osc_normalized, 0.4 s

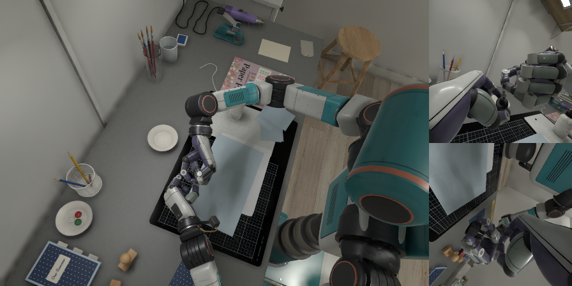R 469 79 191, 30 90 -32, -95 26 -17, 0, tips 17 41 104, 20 52 102, 6 32 73, -8 29 66, -17 31 59. L 481 42 140, 3 -92 -39, -96 8 -26, 7, tips 16 -27 122, 16 -65 123, 7 -33 75, -8 -29 68, -17 -31 61. Camera 394 305 945, 6 -44 -89, -93 -34 11

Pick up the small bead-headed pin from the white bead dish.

[0.000, 0.000, 0.000, 0.000, 0.000, 0.000, 1.00, -0.002, -0.027, 0.011, -0.006, 0.031, 0.019, 0.000, 0.000, 0.000, -0.004, -0.002, 0.009, -0.008, -0.001, -0.002, 0.000, 0.000, 0.000, 0.000, 0.000, 0.000, 1.00, 0.000, 0.000, 0.000, 0.000, 0.000, 0.000, 0.000, 0.000, 0.000, 0.000, 0.000, 0.000, 0.000, 0.000, 0.000]
